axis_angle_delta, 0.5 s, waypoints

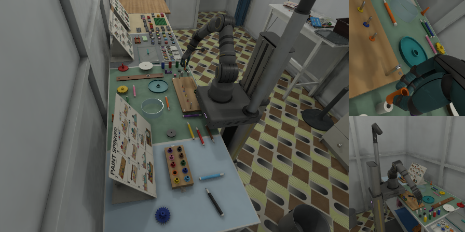R 172 -391 95, 0 -1 -100, 88 48 0, 7, tips 13 30 104, 20 49 105, 5 50 105. Base. Camera 525 754 858, -17 -65 -74, -98 20 5

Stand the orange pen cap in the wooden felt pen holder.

position: 11.4 16.9 5.5; rotation: 0.01 0.01 1.00 24.9; gripper: 0.0; thumb: 0.1 1.0 -0.3; index: -0.1 -0.4 -0.2; middle: 0.0 -0.4 -0.2
base: 0.0 0.0 0.0
